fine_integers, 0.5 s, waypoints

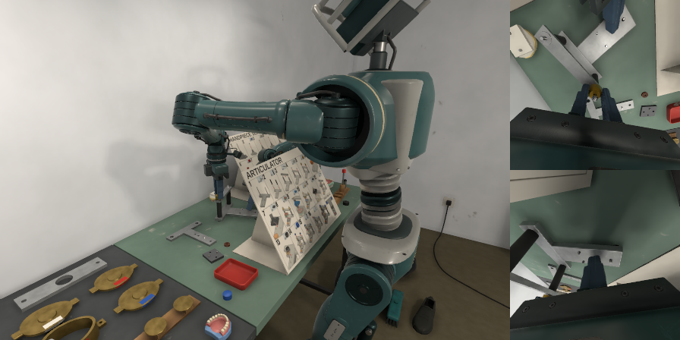R 432 -19 33, 4 54 -84, -85 -42 -31, 0. L 498 75 107, 0 0 -100, -85 52 0, 24. Base. Camera -141 768 510, 54 -78 -32, -82 -57 -1
43209,-1891,3260,-22604,12879,3336,0,49841,7522,10691,15298,-27408,-2,2382,0,0,0

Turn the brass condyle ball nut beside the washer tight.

43196,-1890,2372,-22670,12947,3317,0,50102,7762,10582,-1032,-31320,-19,0,-9,18,1
